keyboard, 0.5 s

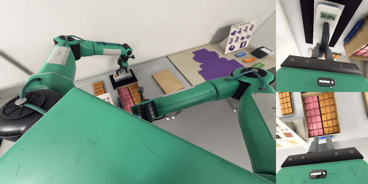R 1 536 223, -18 88 44, 93 0 38, 26. L -160 626 611, -35 93 -16, 40 -1 -92, 18. Base. Camera 744, 0 85 52, 100 0 0

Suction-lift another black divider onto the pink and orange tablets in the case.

R> s1 L> d10 r78 s17 q6 x18
